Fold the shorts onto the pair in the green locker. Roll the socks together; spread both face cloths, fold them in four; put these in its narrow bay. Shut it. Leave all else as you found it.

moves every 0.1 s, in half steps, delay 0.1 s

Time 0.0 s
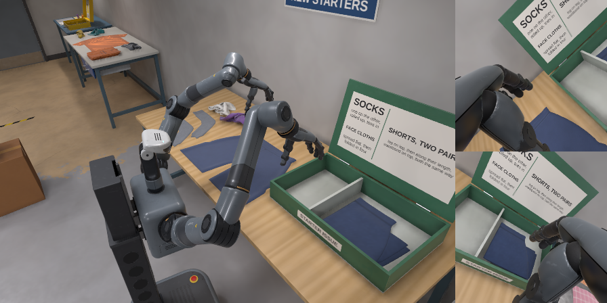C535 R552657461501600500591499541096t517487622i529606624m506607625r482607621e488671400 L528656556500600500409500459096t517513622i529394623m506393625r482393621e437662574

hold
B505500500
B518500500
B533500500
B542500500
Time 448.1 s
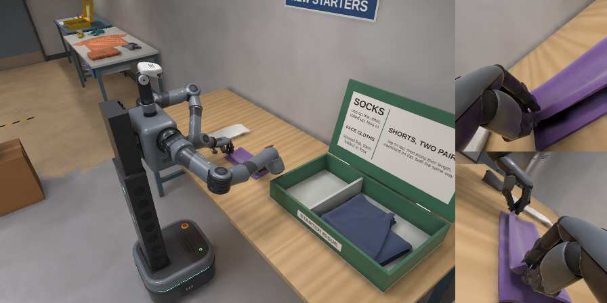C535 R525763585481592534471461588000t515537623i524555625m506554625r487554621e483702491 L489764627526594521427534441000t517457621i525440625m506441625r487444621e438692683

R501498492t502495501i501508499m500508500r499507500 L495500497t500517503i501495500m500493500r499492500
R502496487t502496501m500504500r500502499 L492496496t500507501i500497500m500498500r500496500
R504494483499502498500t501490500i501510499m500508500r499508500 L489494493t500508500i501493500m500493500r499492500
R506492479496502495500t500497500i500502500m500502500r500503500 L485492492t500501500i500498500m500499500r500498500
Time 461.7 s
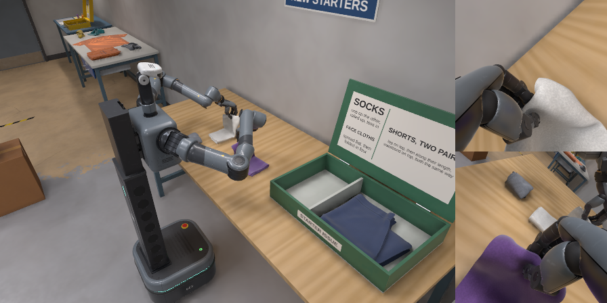C535 R510742618497600504440495579002t518544620i525562625m506563626r487555621e500707515 L492743697505600503412505452002t519456620i525438625m506438625r487445621e382676711

R516496479507500505500 L477496488503500495500
R510498487 L485498492502500496500
R506500492501500502500 L490500495
R503500495 L493502498502500499500
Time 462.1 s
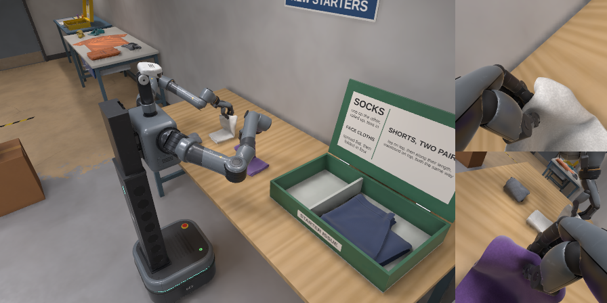C535 R513741614494599508440490579001t518545620i525562625m506563626r487554621e499706512 L488743694509599505413510452002t519456620i525438625m506438625r487446621e378677711

R503500497501500502500
L499500498
hold
hold
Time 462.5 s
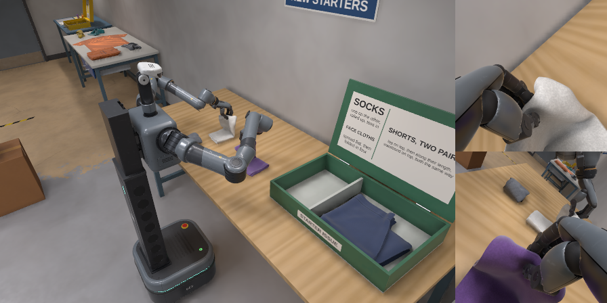C535 R513741614493599509440488579001t518545620i525562625m506563626r487554621e499706511 L487743694509599506413511452002t519456620i525438625m506438625r487446621e378677711

R500506500501500502500 L497506500500500497500
R502512499503500503500 L495512497502502496500
R500520497507498505500 L490520495504500492500
R502526496510498505500 L488524495505500490500
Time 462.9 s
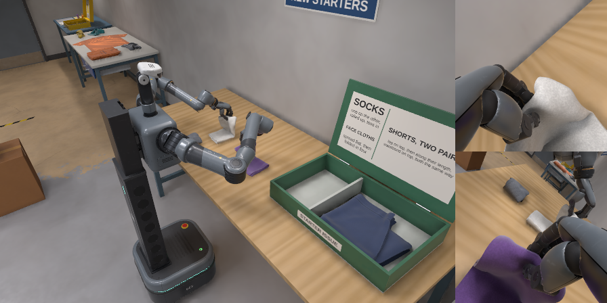C535 R513744614491599511440486579001t518545620i525562625m506563626r487554621e498708511 L487745694512599507413514453002t519456620i525438625m506438625r487446621e376678711

R503528495508500506500 L485526492505500490500
R506528492508500506500 L485524492505500490500
R508526491508500506500 L485526492505500490500
R508524488508500506500 L485526492505500490500
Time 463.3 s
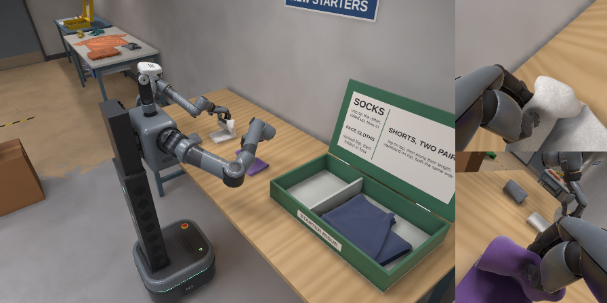C535 R514750612486598517441478578001t518545619i525562625m506563626r487554621e496712509 L484750692519598511415522453002t519455620i525438625m506438625r487446621e374682712

R511524485507500505500 L485524492504500492500
R513522484507500505500 L484522490504500492500
R513520481508500506500 L481522490504500492500
R513520481508500506500 L481522490505500493500
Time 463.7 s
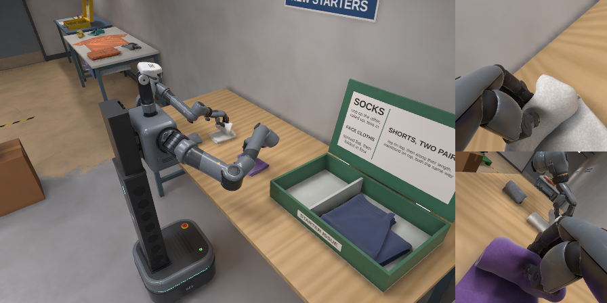C535 R517754609482596523442471576001t518545619i525562625m506563626r487554621e494714508 L480755690525596513416529454001t519455620i525437625m506438625r487446621e371686712

R513518481507500505500 L480520488505502493500m500515493
R514518480505500503500 L478518487504502492500
R516516479505500503500 L477516488504500492500e489504499
R516514479505500506500e497502497 L477514488503500495500
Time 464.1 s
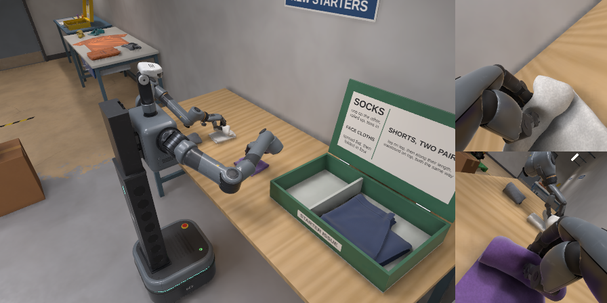C535 R520758605480594527443466575001t518545619i525562625m506563626r487554621e493717506 L476759688531594516418535455001t519455620i525437625m506438625r487446621e369688712

R513508484504500505500 L484508490502500496500
R509506489 L489506493t504472484
R503504495501500502500 L492504496502500499500
R502502496 Li498527488
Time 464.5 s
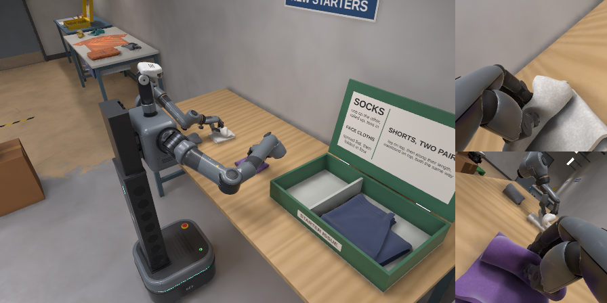C535 R522760603477593529444463574001t518545619i525562625m506563626r487554621e492717506 L473760686533593517418537456001t518455620i525437625m506438625r487446621e367689712

L497502500
L499500498
hold
hold
R505496493507498502500 L490500495503500495500
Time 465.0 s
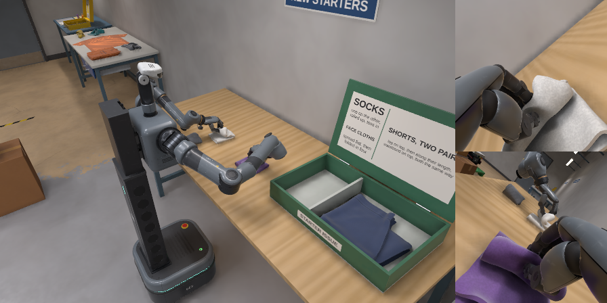C535 R522760602477593529444463574001t518545619i525562625m506563626r487554621e492717506 L473761686533593518418537456001t518455620i525437625m506438625r487446621e367689712

R510494487512498505500 L482498491505498493500
R513496481511500507500 L478498487505498493500
R513498481508500506500 L480498488503500495500t504473484
R511502485504500505500t502518492i498479492m500487495r500502500 L485500492t502481491i498521492m500512495r500499500
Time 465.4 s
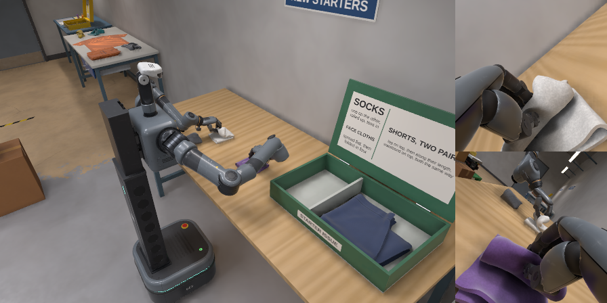C535 R524759600474590535445456571001t518545619i525562625m506563626r487554621e491718505 L470760684537591520420542456001t518455620i525437625m506438625r487446621e365690711

R508504491t500500501i499491497m500494497r499506500 L489502496498500504500t500499500i499510497m500505498r500495500
R506500492t499483504i500504499m500504498r499511500 L490502495495502510500t498517504i500497499m500495499r499489500
R508500491496500498500t499486504i500499499m500499498r499506500 L490498495493504511500t498513504i500501499m500501499r499494500
R506500492t499482503i501506500m500505500r499508500 L490496495495504510500t498517503i500495500m500496499r499492500
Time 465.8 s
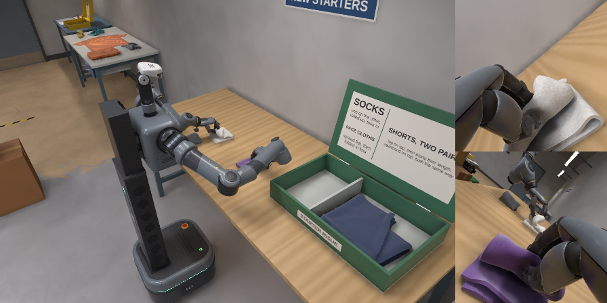C535 R526759597473589536446455571011t517536622i525563624m506564624r486562621e491718505 L467760683533593518419538456012t517464623i525437625m506436625r486438621e363688711

R505498493497500497500t499486501i501510500m500509500r499510500 L493498495495504507500t500515500i501490500m500491499r499490500
R505498493496500495500t500491500i501509500 L495500494497504505500t500510500i501491500m500491500
R505498493495500497500m500505500 L498500491495504507500t500504499e516466500
R503498495495500497500 L496500493495504507500e530440498
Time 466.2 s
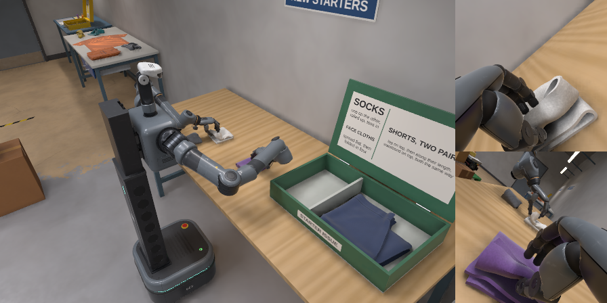C535 R527759596475591533445459572035t517521624i526572625m506572624r485572621e491717505 L465760681529595514415532458036t517480624i526428625m506428624r485428621e363684710

R505498493t500499500i500501500m500502500r500502500 L494496500496504508500t500501500i500498500m500498500r500498500e529428494
R506498492496500495500t500497500i500503500m500503500r500503500 L490496498496506511500t500503500i500497500m500497500r500497500e525426489
R508494488492500494500 L489492499495506512500r500497500e517432486
R508494488492500494500 L491494502496504511500e507458489
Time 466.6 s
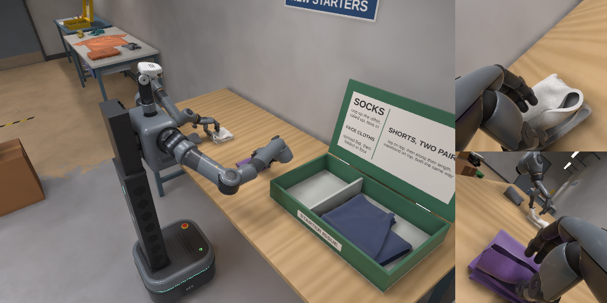C535 R528759594478593530444463574039t517519624i526575625m506575624r485575621e492715504 L464760680523597510412525460040t517481624i526425625m506425625r485425621e368669708

R508494491493500495500 L496498501498504507500e500484494
R503498495
hold
hold
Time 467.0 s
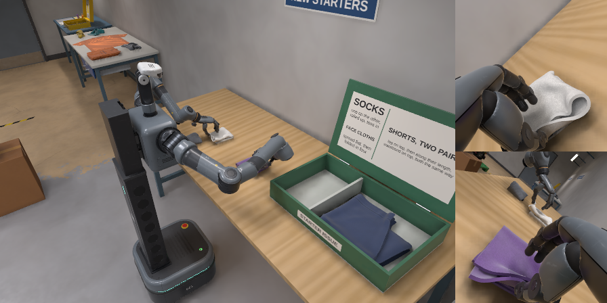C535 R530758592480594526443467575041t517518624i526576625m506576624r485575621e492714504 L463760681519598508410521462042t517482623i526424625m506424625r485424621e368667708

hold
R502500496496500498500t500496500i500504500m500504500r500504500 L500500500498504504500t500504500i500496500m500496500r500496500
R506500492493500495500t500498500i500502500m500502500r500503500 L501500502498508507500t500502500i500498500m500497500r500497500e489500499
R508498491491500492500t500493500i501507500m500507500r499507500 L503498503495510510500t500507500i501493500m500493500r499493500
